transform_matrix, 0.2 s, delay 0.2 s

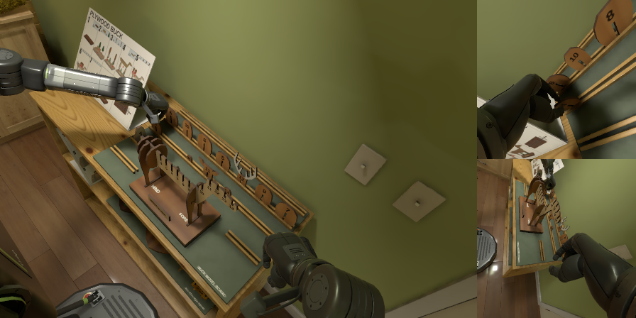R 376 -352 1155, 0 0 -100, 57 82 0, 5, tips 15 33 124, 16 61 126, 6 44 74, -10 40 66, -21 39 60. L 579 301 945, -1 26 -97, -100 -1 1, 5, tips 15 -32 125, 15 -61 125, 7 -43 74, -10 -40 66, -21 -39 59. Base. Camera 145 -382 1703, 54 36 -76, 68 -72 14
right matrix: -0.822 0.569 0.002 0.376 0.569 0.822 -0.002 -0.352 -0.003 -0.001 -1.000 1.155; gripper: 0.005; thumb: 0.015 0.033 0.124; index: 0.016 0.061 0.126; middle: 0.006 0.044 0.074; ring: -0.010 0.040 0.066; little: -0.021 0.039 0.060
left matrix: 0.004 -1.000 -0.008 0.579 -0.966 -0.006 0.258 0.301 -0.258 0.007 -0.966 0.945; gripper: 0.005; thumb: 0.015 -0.032 0.125; index: 0.015 -0.061 0.125; middle: 0.007 -0.043 0.074; ring: -0.010 -0.040 0.066; little: -0.021 -0.039 0.059
base: 0.000 0.000 0.000

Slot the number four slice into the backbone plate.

right index: 0.015 0.061 0.126; ring: -0.010 0.041 0.065; little: -0.020 0.039 0.059
left matrix: 0.004 -1.000 -0.009 0.579 -0.966 -0.006 0.258 0.301 -0.258 0.008 -0.966 0.945; gripper: 0.000; thumb: 0.015 -0.040 0.125; index: 0.016 -0.054 0.126; ring: -0.010 -0.040 0.065
